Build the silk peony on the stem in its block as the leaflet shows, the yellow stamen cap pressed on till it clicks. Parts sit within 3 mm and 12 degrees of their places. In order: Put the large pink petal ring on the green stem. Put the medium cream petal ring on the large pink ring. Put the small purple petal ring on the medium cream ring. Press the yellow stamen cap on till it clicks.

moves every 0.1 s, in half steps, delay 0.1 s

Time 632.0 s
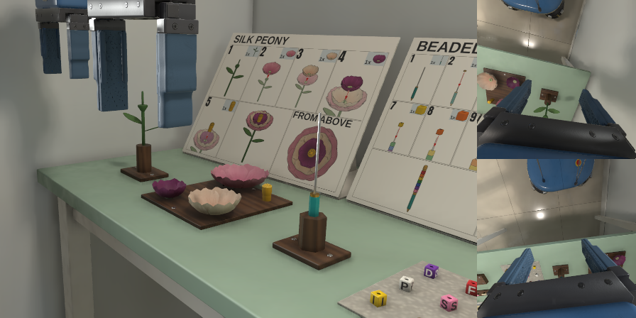C514 R482519364500600500433500575094e442483299 L432518460500600500433500574094e385474397

hold
B501500500
B505499500
B511499500
B516499500
B520498500
B525497501
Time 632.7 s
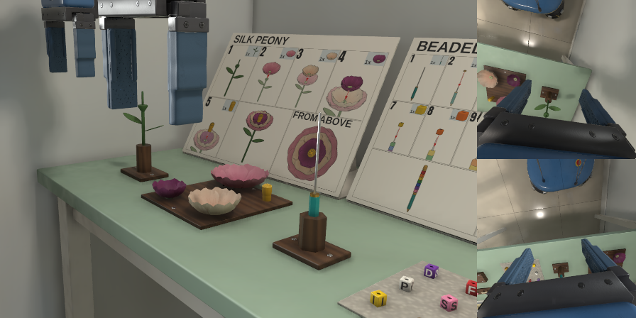C514 R484518366500600500433500575094e445483302 L435518462500600500433500574094e389474400

B529497501
B531497500
B532497500
B533497500
B534496500
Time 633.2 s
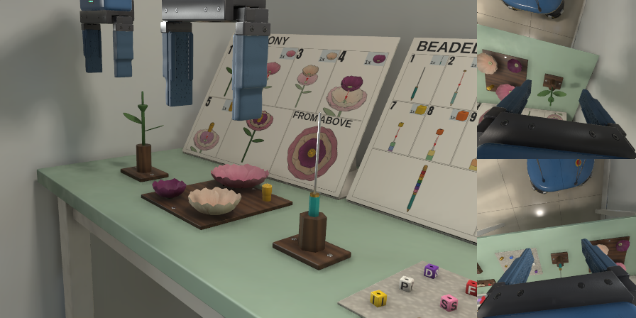C514 R496519375500600500433500575094e458483311 L447518471500600500433500574094e402474409

B534496501
B532497501
B530497500
B527497500
B524498501
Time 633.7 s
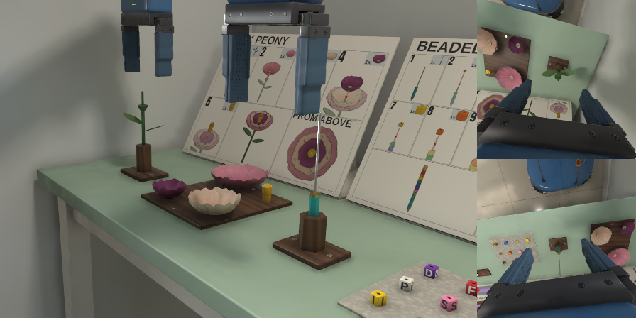C514 R511519386500600500433500574094e473483322 L462519482500600500433500574094e416474420

B520498500
B515498500
B510499500
hold
hold
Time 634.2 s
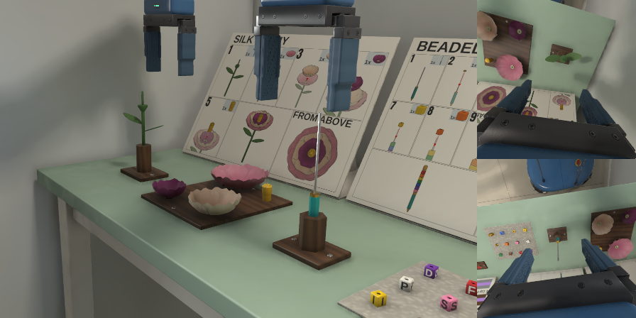C514 R521519393500600500433500574094e481483328 L471519489500600500433500574094e424474425

hold
hold
hold
hold
hold
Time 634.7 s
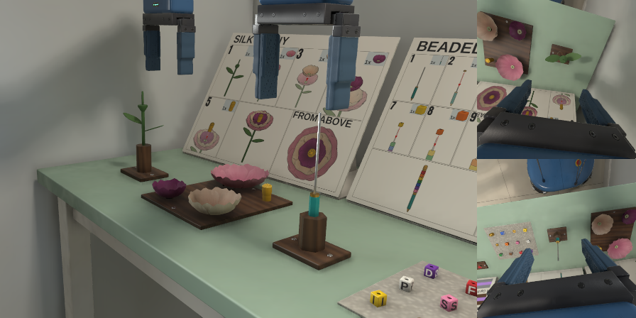C514 R520518393500600500433500574094e481483328 L471518489500600500433500574094e424474426

hold
hold
R494502483 L514508479504504502460
R489508469 L532518459510510503460
R483510452 L544532442515518506460
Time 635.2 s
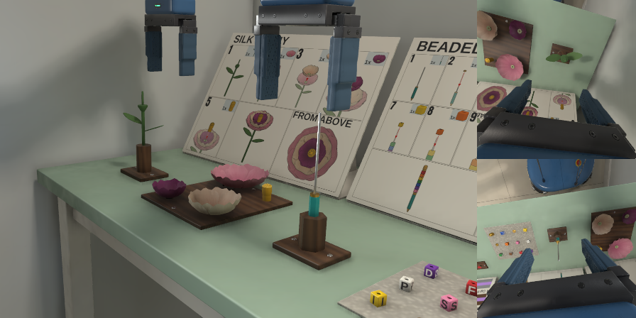C514 R520519392500600500433500574094e480483327 L472519487499600501434499575094e425475424

R480510444 L553540433519524508460
R481508450 L553544431521528510460
R486504462 L551546435523528510460
R492500481 L549548439523528510462
L548548441523528510500
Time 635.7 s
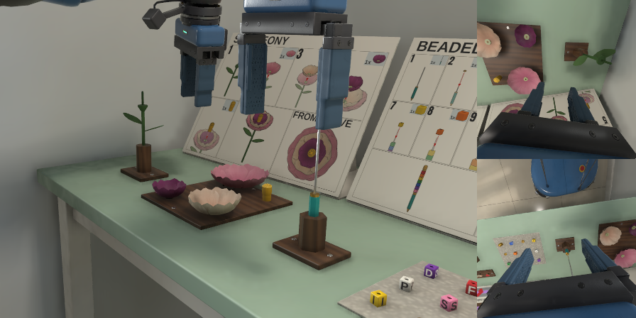C514 R515521379500600500433500574094e474485315 L486530470493598520453479586040e426479411

L548548443523528508500
L548552441523528508500
L551556439521528510500
R500500498 L550556443519526508500
L538552460515520506500
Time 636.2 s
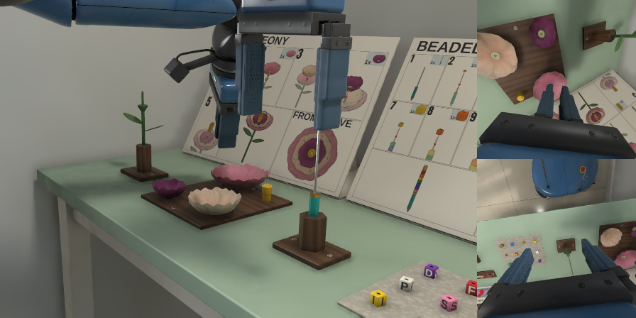C514 R515521379500600500433500574094e473485315 L500545453492590543480456588016e430479402

L525544476510512503500
L513526491504506500500
hold
hold
hold
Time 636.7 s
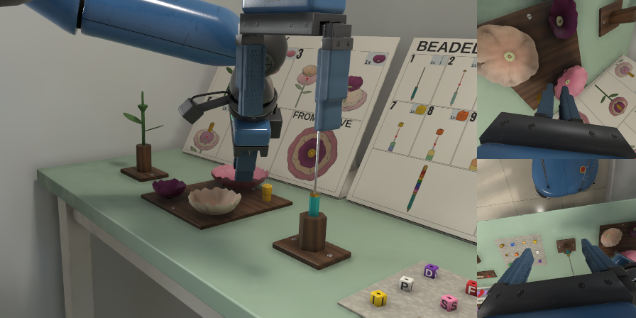C514 R515521379500600500433500574094e473485315 L506554447495585552491448585016e436477400

L501516510
L502530520
L500528520
L499518512
L499508506
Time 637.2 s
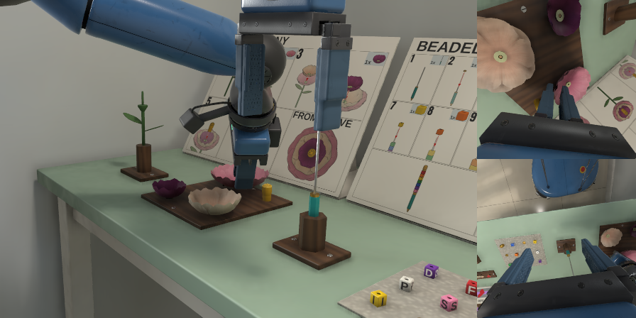C514 R515521379500600500433500574094e473485315 L506559450495586551491448585016e439475402

hold
hold
L500498498500500500497
L500500498500500500496
L500500500
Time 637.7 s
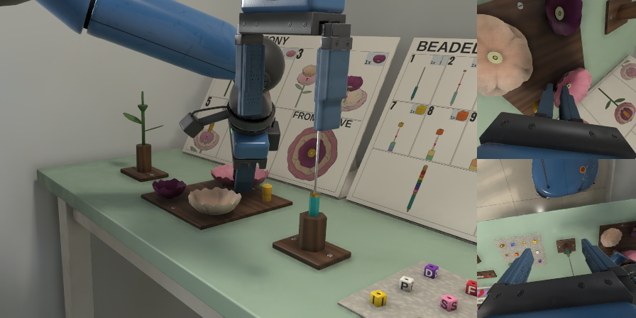C514 R515521379500600500433500574094e473485315 L506560451495586551491448585016e440475402

hold
L500500500500500500497
hold
L500498500500500500497
hold
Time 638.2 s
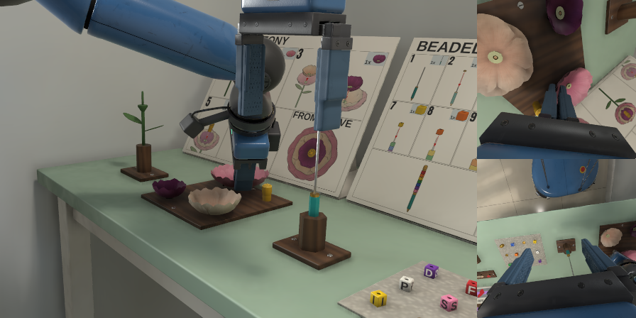C514 R515521379500600500433500574094e473485315 L506560451495586551491448585008e440475402

hold
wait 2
L498500500500500500509
hold
hold
L500502500
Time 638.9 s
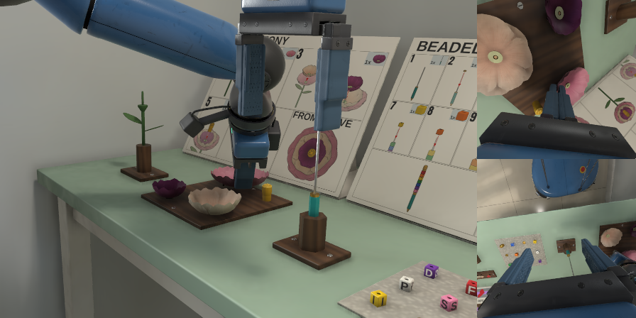C514 R515521379500600500433500574094e473485315 L506560451495585552491448585004e439475402

L500500500498500500509
L500500500500500500509
L500500500500500500509
L500500500500500500509
hold
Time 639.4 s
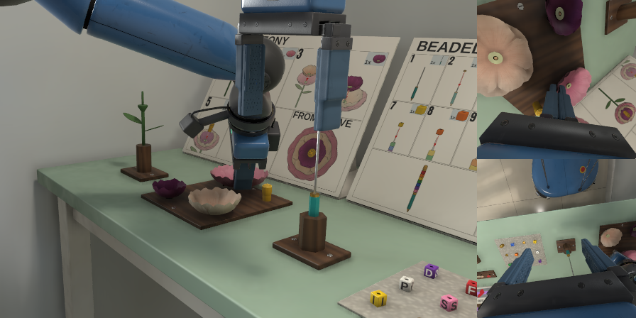C514 R515521379500600500433500574094e473485315 L506560451495586551491448585005e440475402

hold
L498476502
L494452503
L477436512
L460428522498500500500
L447426529
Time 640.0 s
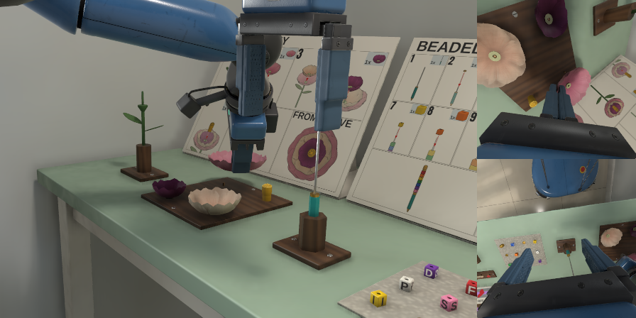C514 R515521379500600500433500574094e473485315 L505553452495586551491449585005e433478401

L440428532
L436432536500498502500
L434436535498498502500
L432438537
L430440537
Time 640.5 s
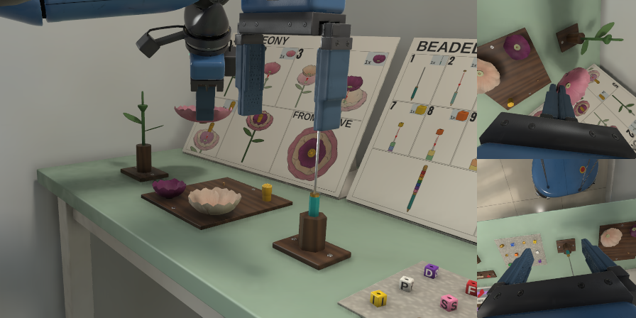C514 R515521379500600500433500574094e473485315 L488532461495587549491451586005e418483399

L430444537500500500500
L432450535
L443464530500500502500
L460476522
L479488512
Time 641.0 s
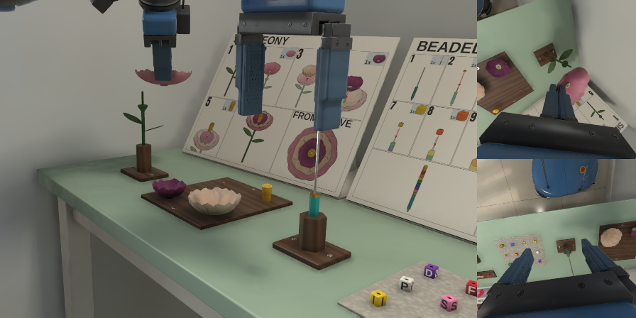C514 R515521379500600500433500574094e473485315 L470518471496587548491451587005e408485398

hold
hold
hold
L482504496
L467508492
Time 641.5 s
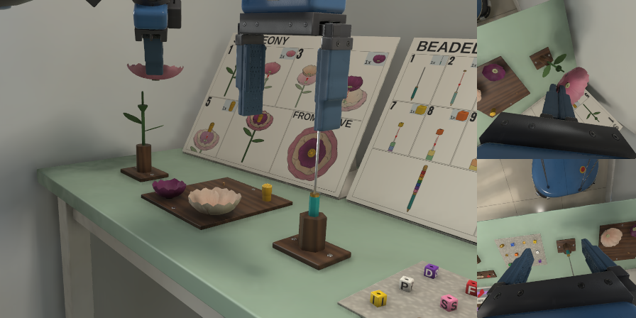C514 R515521379500600500433500574094e473485315 L467517472495587549491451587005e407485398

L469510493
L479512494502500500500
L488512497
L498512502
L504512504
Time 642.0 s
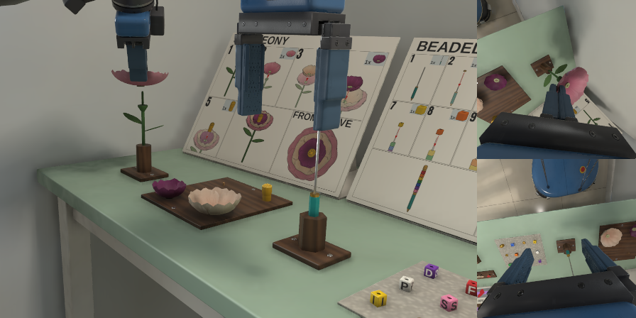C514 R515521379500600500433500574094e473485315 L460519470495587549491451586005e402485394

L503512506
L502512504
L500514500
L498518498
L498518498
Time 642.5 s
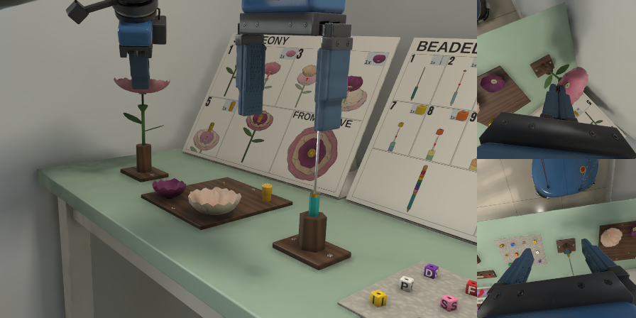C514 R515521379500600500433500574094e473485315 L461523472495587549491451586005e402485394

L500516500
L500514500
L500508500
hold
hold
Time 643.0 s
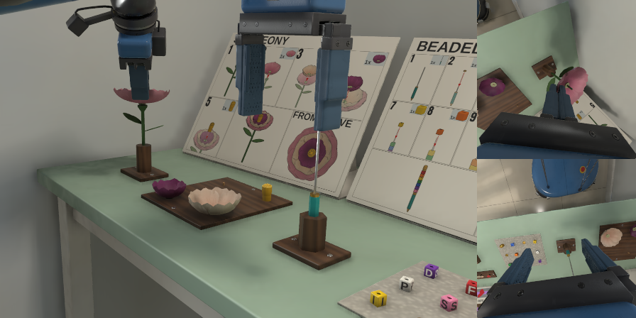C514 R515521379500600500433500574094e473485315 L461527471495587549491451586005e402485393

L500500498500500500517
hold
hold
hold
hold
hold
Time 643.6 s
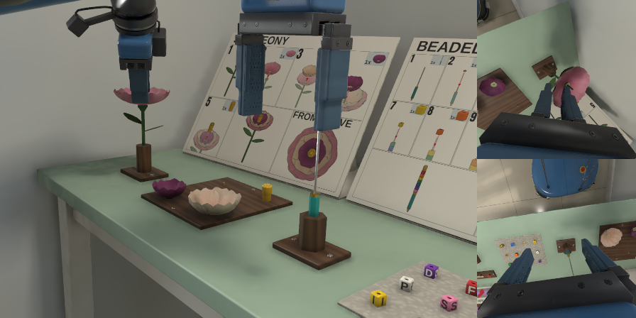C514 R515521379500600500433500574094e473485315 L461527471495587549491451586022e402485393

L500496498
L501480490
L504468480500500500540
L515484467496500500540
L531506457490500499540
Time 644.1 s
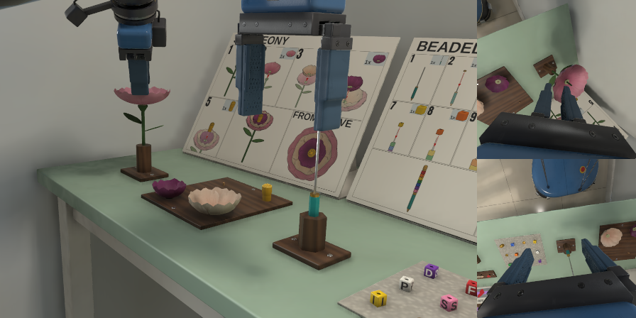C514 R515521379500600500433500574094e473485315 L462523468495587549491451587022e401485393

L548528443482500498540
L562544430476500498540
L566550424472500497540
L566554422468500497529
L564556422466500494500
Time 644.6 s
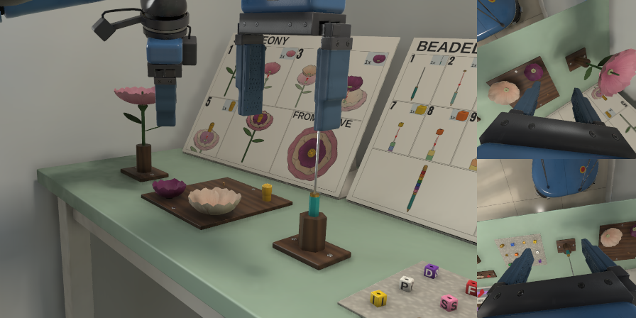C514 R515521379500600500433500574094e473485315 L477533450496595531490469595066e407485395

L564558422468500495500
L562560426470500497500
L557560434472500497500
L543554450480500496500
L527542469488500497500
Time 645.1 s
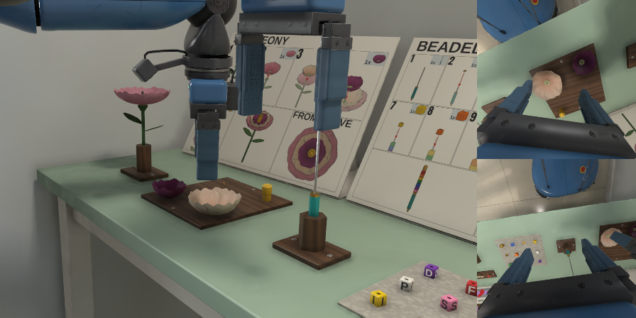C514 R515521379500600500433500574094e473485315 L492548432498600506489494599090e419483399

L514524483492500497500
hold
hold
hold
L500512500
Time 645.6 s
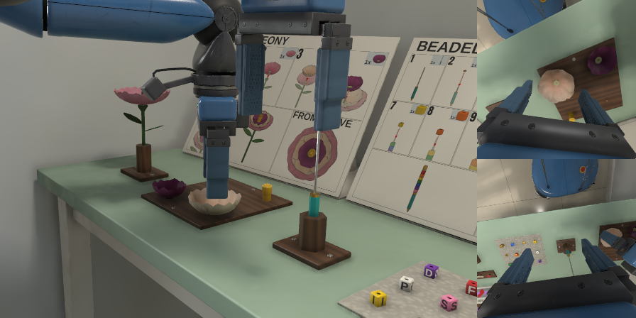C514 R515521379500600500433500574094e473485315 L495554428500600500489500599090e422482400

L500522500
L500522500
L500516500
L500508500
hold
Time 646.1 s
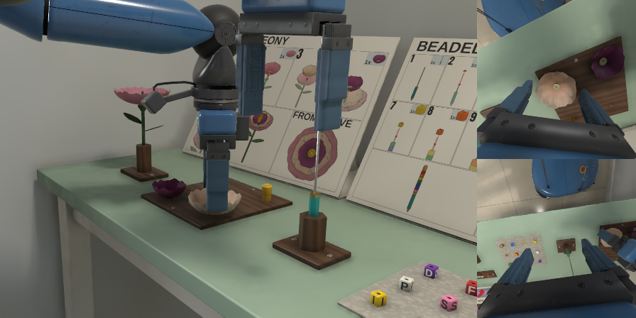C514 R515521379500600500433500574094e473485315 L496559428500600500489500599090e423482400

hold
L500500500500500500480
hold
hold
hold
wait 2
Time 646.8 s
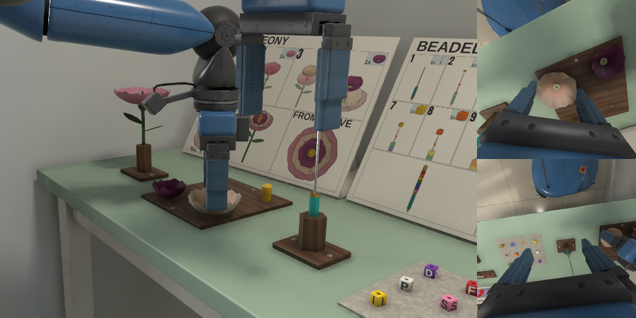C514 R515521379500600500433500574094e473485315 L496559428500600500489500599075e423482400

L500500500500500500495
hold
hold
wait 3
L500500500500500500503
hold
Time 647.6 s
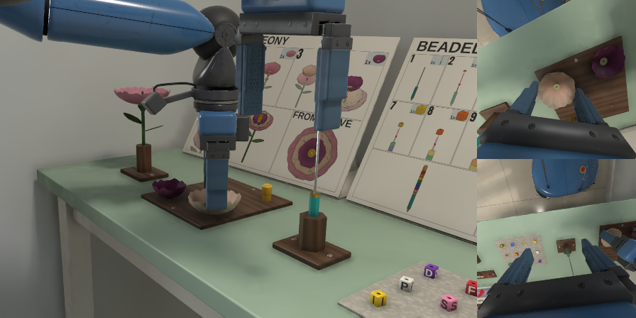C514 R515521379500600500433500574094e473485315 L496559428500600500489500599068e423482400

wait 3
L498500500500500500497
L498500500500500500509
hold
L500500500
hold
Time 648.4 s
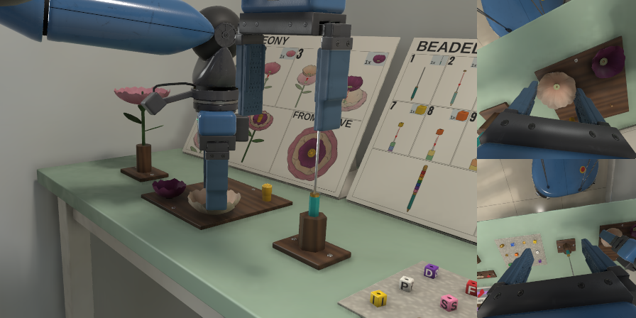C514 R515521379500600500433500574094e473485315 L495559428500600500489500599071e423482400

hold
hold
hold
L498474502
L493448509
L481430526
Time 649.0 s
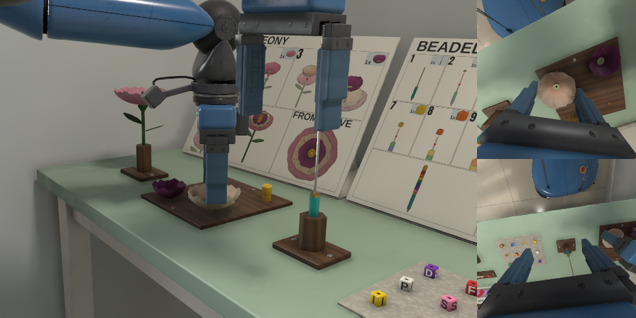C514 R515521379500600500433500574094e473485315 L495555428500600500489500599071e422482400

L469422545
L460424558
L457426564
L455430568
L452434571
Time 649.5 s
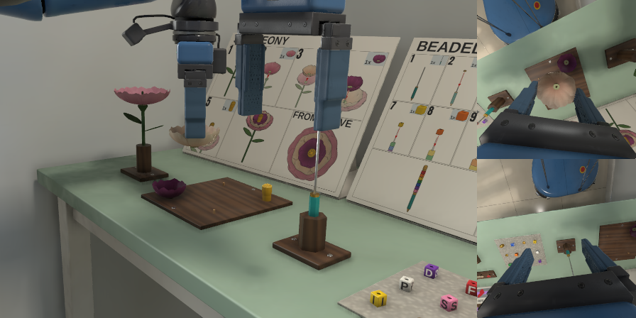C514 R515521379500600500433500574094e473485315 L486535442501600500489500599071e417483401

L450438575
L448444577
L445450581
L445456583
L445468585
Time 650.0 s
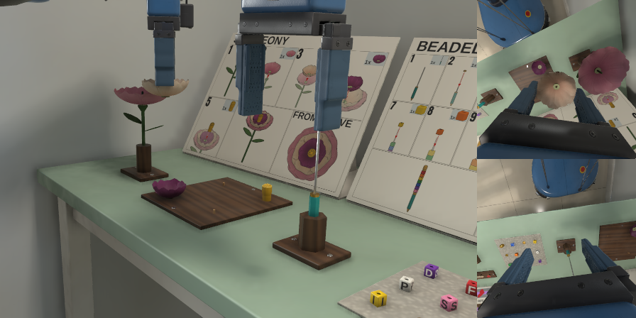C514 R515521379500600500433500574094e473485315 L472519463500600499489501599072e417482408

L445482581502500500500
L455500566
L467512547
L483508524
L495502508
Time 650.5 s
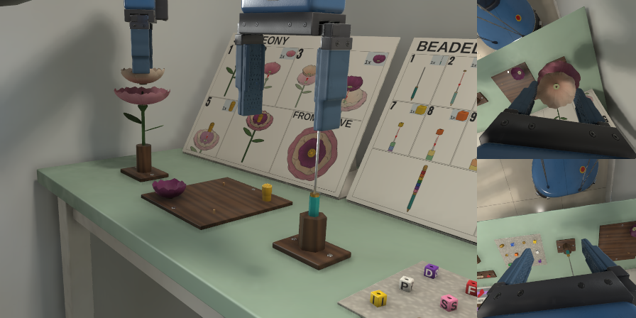C514 R515521379500600500433500574094e473485315 L460518480501600500489500599071e416480417

hold
hold
L500508498
L500516500
L502516500
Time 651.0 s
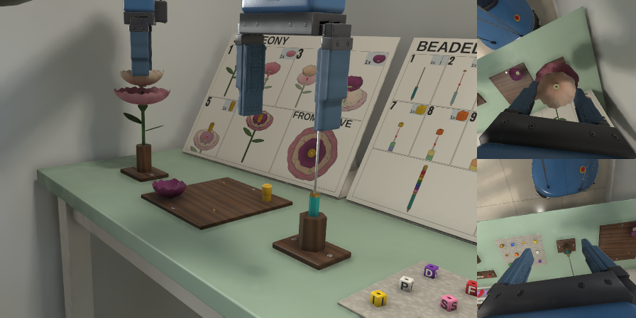C514 R515521379500600500433500574094e473485315 L460519481500600500489500599071e416480417

L502514500
L502512500
L500510500
L500512500
L500512500
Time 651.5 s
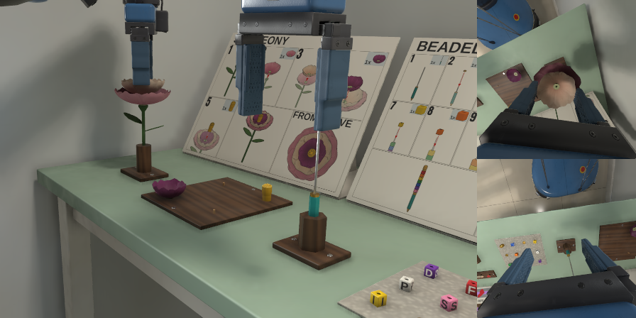C514 R515521379500600500433500574094e473485315 L460523481500600500489500599071e416480416

L500512500
L500510500
hold
hold
hold
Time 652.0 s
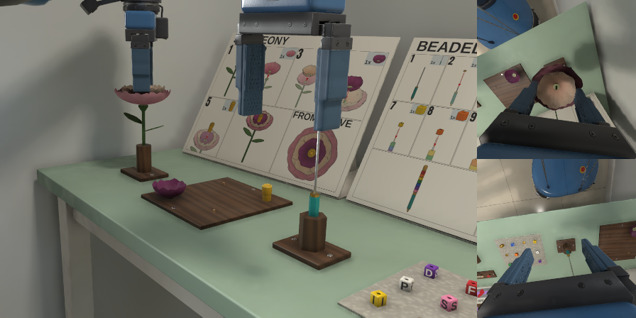C514 R515521379500600500433500574094e473485315 L460525481500600500489500599071e416480416

hold
L500500500500500500513
hold
hold
hold
hold
